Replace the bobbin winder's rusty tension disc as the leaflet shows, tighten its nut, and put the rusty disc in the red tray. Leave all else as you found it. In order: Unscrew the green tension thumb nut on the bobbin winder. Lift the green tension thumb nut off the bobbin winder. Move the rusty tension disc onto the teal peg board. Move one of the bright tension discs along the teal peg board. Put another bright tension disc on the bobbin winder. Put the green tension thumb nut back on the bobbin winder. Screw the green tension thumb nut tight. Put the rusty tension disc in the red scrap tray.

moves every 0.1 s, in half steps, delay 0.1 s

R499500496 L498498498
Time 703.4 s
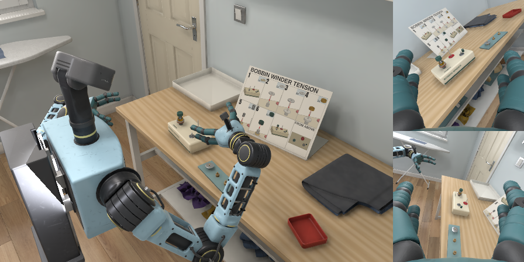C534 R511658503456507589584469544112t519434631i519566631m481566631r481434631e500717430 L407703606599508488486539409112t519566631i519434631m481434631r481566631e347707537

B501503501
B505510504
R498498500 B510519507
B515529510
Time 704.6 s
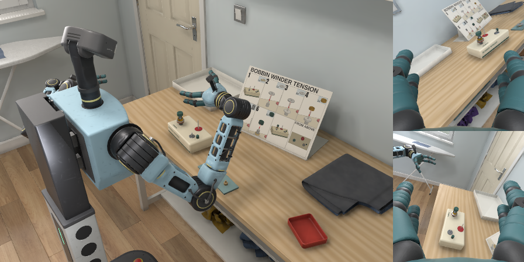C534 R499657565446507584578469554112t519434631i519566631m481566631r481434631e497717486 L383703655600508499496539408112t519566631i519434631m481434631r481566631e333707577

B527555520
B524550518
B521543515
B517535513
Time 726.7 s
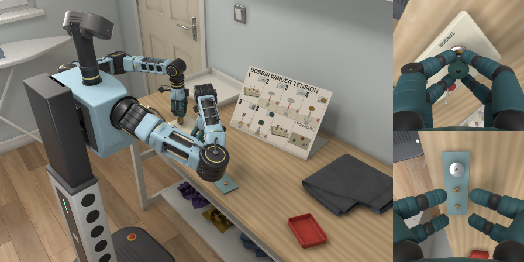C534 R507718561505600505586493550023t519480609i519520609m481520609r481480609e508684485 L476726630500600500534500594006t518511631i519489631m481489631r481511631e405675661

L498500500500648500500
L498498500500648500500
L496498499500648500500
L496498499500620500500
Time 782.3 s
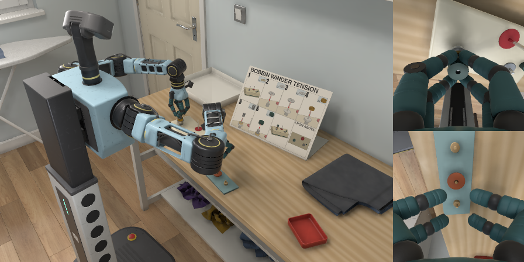C534 R514732551506600503587493550024t519480609i519520609m481520609r481480609e505667473 L476726630499600499572500430000t518507632i519491632m481491632r481508632e405678660

L496500501500618498500t500493496i500510495m500510495r500489495
L496500501500640498500t500491496i500514494m500513494r500486494
L498498502500646500500t500490496i500516493m500515493r500484493e502486502
L498498500500648500500i500515493
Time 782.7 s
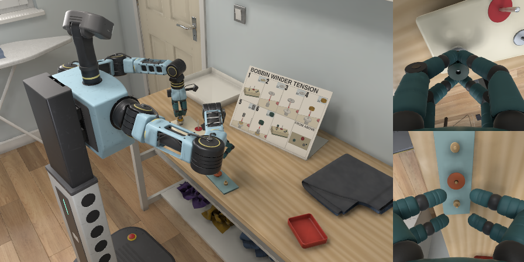C534 R514732551506600503587493550024t519480609i519520609m481520609r481480609e505667473 L475726630500600500513500401000t519505631i519493631m481494631r481506632e405677660

L498498500500648500500
L498500500498648500500r500486493e502484502
L498498500498648500500t500492496i500514494m500513494
L498498502498648498500
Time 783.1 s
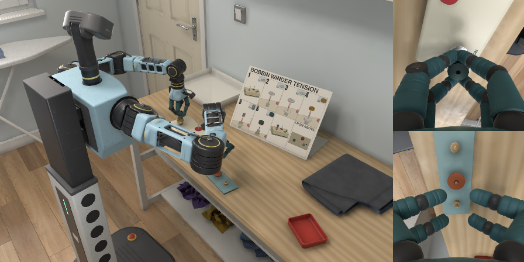C534 R514732551506600503587493550024t519480609i519520609m481520609r481480609e505667473 L475726630499600500432499427000t519505631i519493631m481494631r481506632e405675660

L498500500498648498500
L498500500500650498500
L498498500500650500500e502488500
L498498500500648500500
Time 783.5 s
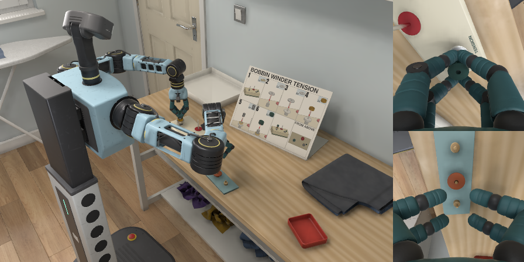C534 R514732551506600503587493550024t519480609i519520609m481520609r481480609e505667473 L475726630500600500400500507000t519505631i519493632m481494631r481506632e405673661

L498500500500648500500
L498500500500648500500
L498500500500648500500
L498500500500648500500e502490500
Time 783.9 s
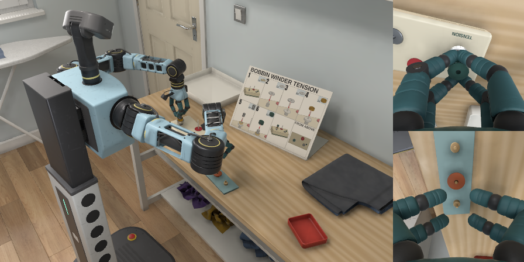C534 R514732551506600503587493550024t519480609i519520609m481520609r481480609e505667473 L475726630500600500442500581000t519505631i519493632m481494631r481506632e405672661

L498500500500648500500
L498498500500650498500
L498498500500650498500
L496500499500648500500e502490500
